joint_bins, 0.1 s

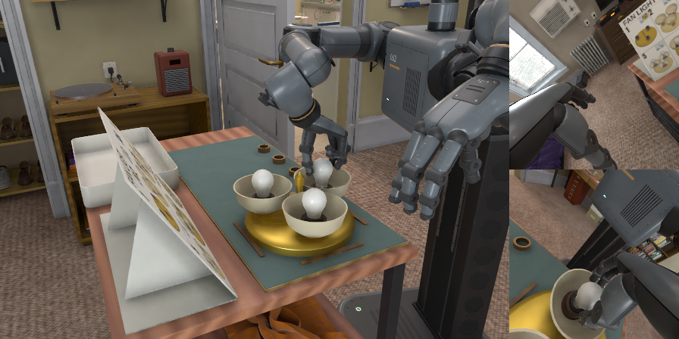R joints 99 6 -73 73 130 -105 -112, 376 159 127, -1 1 -100, -92 -39 1, 52, tips 16 12 123, 27 81 124, 6 81 125, -13 40 66. L joints -23 66 64 121 74 -100 21, 351 572 276, 0 0 -100, -94 -35 1, 96, tips 17 13 122, 29 -106 123, 6 -107 125, -18 -107 121. Torso joints 580. Camera 630 1012 518, -11 -90 -41, -99 13 -3

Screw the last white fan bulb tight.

129 127 127 127 128 126 125 140 128 128 128 128 128 128 128 128 128 128 128 128 128 128 128 128 128 128 128 255 128 128 128 128 128 128 128 128 128 128 128 128 128
